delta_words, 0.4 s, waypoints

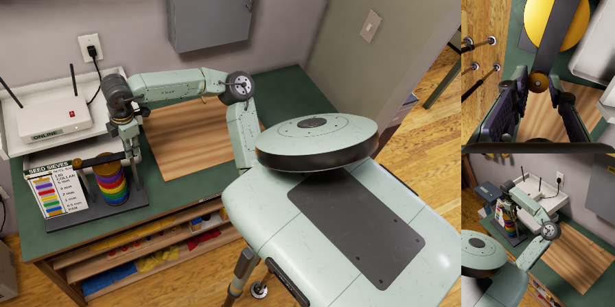R -228 891 654, 0 100 0, -64 0 77, 28. Base. Camera 1975, 8 80 59, 99 -11 0

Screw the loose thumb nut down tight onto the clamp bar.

R right 1 near 1 ccw 2 open 10 B500500500
